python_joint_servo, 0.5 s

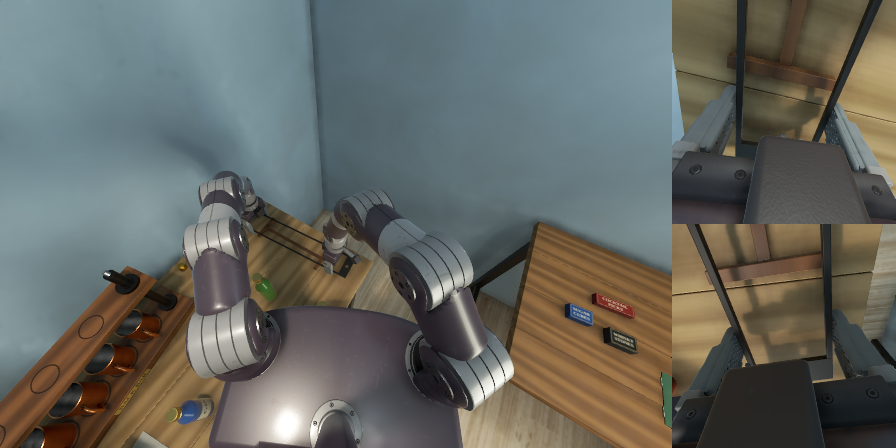R joints -35 53 42 64 0 20 -33, 400 47 33, 0 0 -100, 92 -39 0, 88. L joints 22 78 16 45 0 40 -135, 542 384 33, 1 0 -100, -92 39 -1, 88. Torso joints 809. Base. Camera 14 9 892, 54 5 -84, 9 -100 0
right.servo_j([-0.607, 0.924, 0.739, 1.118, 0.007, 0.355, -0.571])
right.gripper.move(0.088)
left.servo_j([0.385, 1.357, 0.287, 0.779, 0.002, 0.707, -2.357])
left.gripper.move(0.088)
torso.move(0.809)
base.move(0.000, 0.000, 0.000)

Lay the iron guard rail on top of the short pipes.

right.servo_j([-0.511, 0.697, 0.735, 1.265, -0.004, 0.444, -0.826])
right.gripper.move(0.075)
left.servo_j([0.386, 0.961, 0.448, 1.118, 0.007, 0.607, -2.189])
left.gripper.move(0.075)
